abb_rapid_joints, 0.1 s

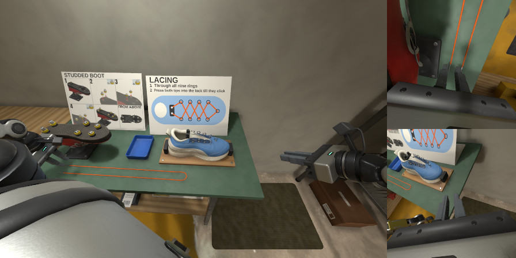R joints 90 58 -109 113 92 -25 -11, 465 -111 173, 35 66 -67, 87 -49 -3, 13. L joints 74 119 -116 86 106 -45 -108, 110 661 51, 11 4 -99, -91 -39 -11, 18. Torso joints 455. Base. Head 28 45. Camera 112 39 531, 62 34 -70, 48 -88 0
T_ROB_R: MoveAbsJ [89.8,58.0,-109.0,113.1,92.1,-24.9,-10.5], vmax, fine, tool0;
T_ROB_R: g_MoveTo 12.9;
T_ROB_L: MoveAbsJ [74.2,118.8,-116.2,85.7,106.0,-44.9,-108.2], vmax, fine, tool0;
T_ROB_L: g_MoveTo 17.6;
Set_torso [455.4];
Set_base [0.0,0.0,0.0];
Set_head [28.5,44.7];

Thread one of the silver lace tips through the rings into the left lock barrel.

T_ROB_R: MoveAbsJ [89.9,57.9,-108.9,113.0,92.2,-25.0,-10.5], vmax, fine, tool0;
T_ROB_L: MoveAbsJ [74.3,118.5,-116.5,85.5,106.0,-44.4,-108.1], vmax, fine, tool0;
